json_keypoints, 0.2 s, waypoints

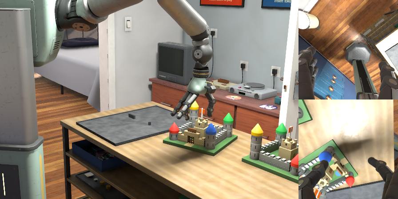R 59 -676 177, -1 1 -100, -56 83 1, 84, tips 0 -52 145, 23 102 130, 0 50 147, -23 100 132. L 499 252 424, 0 0 -100, 0 -100 0, 126, tips 0 76 145, 23 -74 147, 0 -74 147, -23 -74 147. Base. Camera -1348 -641 613, 96 10 -26, 11 -99 1
{"right": {"points": [60.2, -677.5, 296.6, 88.3, -719.2, 175.8, 30.2, -633.0, 177.3], "thumb": [0.0, -51.9, 145.2], "index": [23.0, 102.1, 129.7], "middle": [0.0, 49.8, 146.9], "ring": [-23.0, 99.6, 131.8]}, "left": {"points": [499.3, 252.2, 544.3, 499.2, 179.2, 424.2, 499.1, 325.3, 424.3], "thumb": [0.0, 75.7, 144.9], "index": [23.0, -74.0, 146.6], "middle": [0.0, -74.0, 146.6], "ring": [-23.0, -74.0, 146.6]}, "base": [0.0, 0.0, 0.000]}

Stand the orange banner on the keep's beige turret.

{"right": {"points": [35.5, -674.4, 294.7, 66.1, -728.6, 174.2, 3.0, -619.2, 175.2], "thumb": [0.0, -64.9, 145.2], "index": [23.0, 102.5, 129.1], "middle": [0.0, 61.8, 147.0], "ring": [-23.0, 102.0, 129.4]}, "left": {"points": [499.1, 252.3, 544.1, 499.1, 179.3, 424.0, 498.9, 325.4, 424.1]}, "base": [0.0, 0.1, 0.000]}
